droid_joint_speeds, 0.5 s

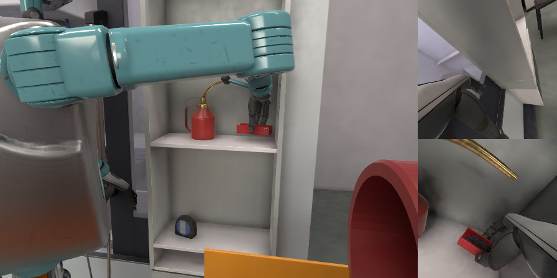R joints 102 26 -98 80 82 -47 39, 603 -45 378, 1 19 -98, 90 42 9, 28, tips 16 23 124, 24 65 125, 5 67 125. L joints -33 25 -3 132 7 -62 21, 255 269 71, -10 0 -99, -99 0 10, 96, tips 15 12 123, 21 -106 124, 4 -106 125. Torso joints 390. Camera -2 -686 514, 55 81 -20, 83 -56 1

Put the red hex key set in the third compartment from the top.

[0.14, 0.62, -0.08, 0.88, -0.15, 0.01, 0.31, 0.86, 0.000, 0.000, 0.000, 0.000, 0.000, 0.000, 0.000, 0.000, 0.000, 0.00, 0.01, 0.01, 0.02, 0.01, -0.02, 0.00, 0.00, 0.000, 0.000, 0.000, 0.000, 0.000, 0.000, 0.000, 0.000, 0.000, -0.006]
